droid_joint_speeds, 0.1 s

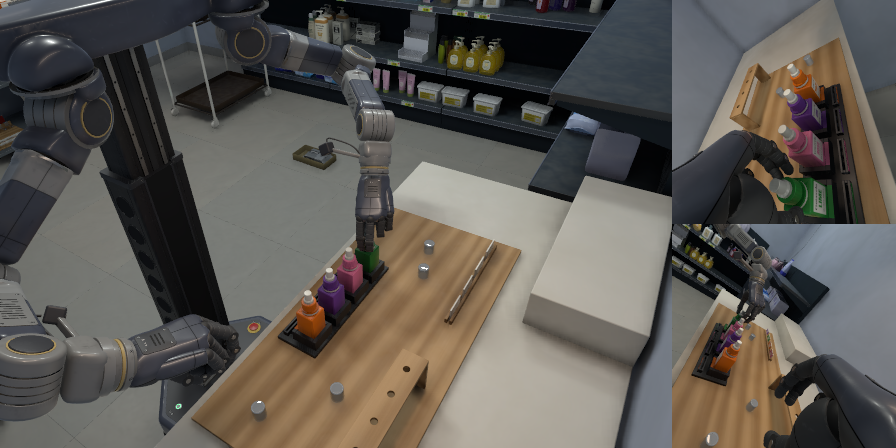R joints 75 62 -65 72 111 -91 -77, 465 -346 231, 12 32 -94, 32 88 34, 36, tips 15 22 124, 24 72 125, 6 72 125, -10 40 66, -22 40 59. L joints 57 63 -99 100 74 -52 -21, 447 110 117, 0 1 -100, -46 89 1, 34, tips 15 -22 124, 24 -71 126, 6 -71 126, -10 -40 66, -21 -39 59. Torso joints 684. Base. Camera 859 -578 803, -45 63 -63, 84 55 -5

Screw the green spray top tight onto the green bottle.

[0.00, 0.00, 0.00, 0.00, 0.00, 0.00, 0.00, 0.63, 0.000, 0.000, 0.000, 0.000, 0.000, 0.000, 0.000, 0.000, 0.000, 0.000, 0.000, 0.000, 0.000, 0.000, 0.000, 0.10, -0.49, -0.06, 0.51, -1.88, -0.46, 2.38, 0.64, 0.000, 0.000, 0.000, 0.000, 0.000, 0.000, 0.000, 0.000, 0.000, 0.000, 0.000, 0.000, 0.000, 0.000, 0.000, 0.001, 0.000, 0.000, 0.00]
